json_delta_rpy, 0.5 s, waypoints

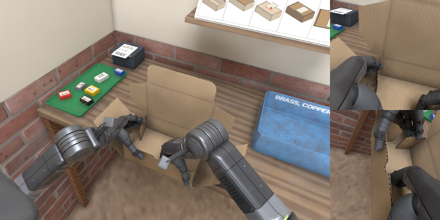R 499 -78 26, -7 -12 -99, 55 82 -14, 96, tips 15 -8 123, 21 106 124, 4 107 125, -13 107 121, -28 104 102. L 542 50 63, 35 -64 -69, -91 -41 -7, 96, tips 15 18 120, 22 -111 121, 3 -113 122, -12 -113 118, -28 -110 98. Base. Camera 124 -168 614, 69 24 -68, 37 -93 4

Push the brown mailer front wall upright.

{"right": {"position": {"x": -1.8, "y": 4.6, "z": 20.0}, "rotation": {"roll": -1.8, "pitch": 1.6, "yaw": -7.7}, "thumb": {"thumb_x": -0.3, "thumb_y": -2.9, "thumb_z": 0.0}, "index": {"index_x": -0.1, "index_y": -0.4, "index_z": 0.1}, "middle": {"middle_x": -1.7, "middle_y": -1.9, "middle_z": 1.1}, "ring": {"ring_x": 0.1, "ring_y": -0.4, "ring_z": 0.0}, "little": {"little_x": 0.1, "little_y": 0.1, "little_z": 0.4}}, "left": {"position": {"x": 3.3, "y": -3.0, "z": -8.0}, "rotation": {"roll": -0.5, "pitch": 2.4, "yaw": 2.9}, "thumb": {"thumb_x": 0.0, "thumb_y": -0.5, "thumb_z": 0.0}, "index": {"index_x": -16.0, "index_y": -2.6, "index_z": -3.9}, "middle": {"middle_x": 7.0, "middle_y": 15.1, "middle_z": 2.1}, "ring": {"ring_x": -0.1, "ring_y": -0.5, "ring_z": -0.6}, "little": {"little_x": 0.1, "little_y": -1.3, "little_z": -1.3}}, "base": {"forward": -0.1, "left": 0.1, "turn_left": 0.0}}
